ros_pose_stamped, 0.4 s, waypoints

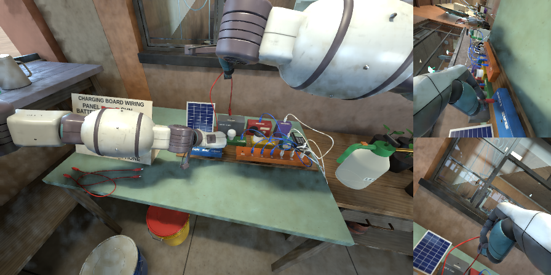R 764 14 417, 53 0 -85, 85 0 53, 0, tips 24 48 134, 28 64 136, 9 56 79. L 752 38 96, 72 0 -69, -15 98 -15, 0, tips 22 -47 153, 24 -69 155, 9 -56 80. Base. Camera 231 12 581, 75 10 -66, 14 -99 0
right_pose: {position: {x: 0.7640, y: 0.0142, z: 0.4169}, orientation: {x: 0.679, y: 0.681, z: 0.191, w: 0.195}}
right_gripper: {position: 0.0000}
right_thumb: {thumb_x: 0.0236, thumb_y: 0.0484, thumb_z: 0.1343}
right_index: {index_x: 0.0278, index_y: 0.0645, index_z: 0.1359}
right_middle: {middle_x: 0.0089, middle_y: 0.0557, middle_z: 0.0793}
left_pose: {position: {x: 0.7521, y: 0.0383, z: 0.0961}, orientation: {x: -0.097, y: 0.915, z: -0.039, w: 0.390}}
left_gripper: {position: 0.0000}
left_thumb: {thumb_x: 0.0216, thumb_y: -0.0474, thumb_z: 0.1527}
left_index: {index_x: 0.0245, index_y: -0.0693, index_z: 0.1546}
left_middle: {middle_x: 0.0087, middle_y: -0.0555, middle_z: 0.0797}
base: {forward: 0.0000, left: 0.0000, turn_left: 0.000}

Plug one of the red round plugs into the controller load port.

right_pose: {position: {x: 0.7641, y: 0.0140, z: 0.4168}, orientation: {x: 0.679, y: 0.681, z: 0.191, w: 0.195}}
right_thumb: {thumb_x: 0.0246, thumb_y: 0.0545, thumb_z: 0.1308}
right_index: {index_x: 0.0287, index_y: 0.0595, index_z: 0.1332}
right_middle: {middle_x: 0.0089, middle_y: 0.0549, middle_z: 0.0800}
left_pose: {position: {x: 0.7555, y: 0.0374, z: 0.0902}, orientation: {x: -0.100, y: 0.915, z: -0.042, w: 0.388}}
left_gripper: {position: 0.0009}
left_thumb: {thumb_x: 0.0224, thumb_y: -0.0533, thumb_z: 0.1508}
left_index: {index_x: 0.0254, index_y: -0.0637, index_z: 0.1528}
left_middle: {middle_x: 0.0087, middle_y: -0.0555, middle_z: 0.0804}
base: {forward: 0.0001, left: 0.0001, turn_left: 0.000}
